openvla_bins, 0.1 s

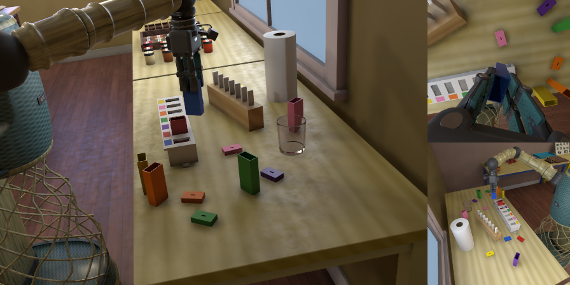R -60 -162 1199, 10 89 45, -32 46 -83, 24. Camera 604, -11 -89 -45

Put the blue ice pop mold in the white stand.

123 130 125 127 115 121 44
